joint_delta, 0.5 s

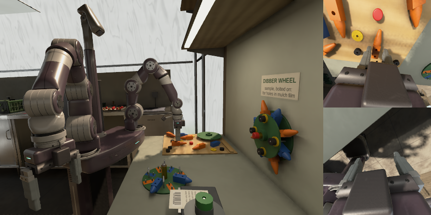R joints 52 -14 34 113 0 47 -52, 229 -401 147, 1 0 -100, 0 -100 0, 94. L joints 25 1 32 121 1 26 -4, 302 302 59, 0 -1 -100, 38 -93 1, 35. Torso joints 615. Base. Camera 637 -618 403, -43 89 -15, 90 43 -4

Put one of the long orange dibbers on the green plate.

R500500500500499500501500 L501505503498489493510500 B500500500
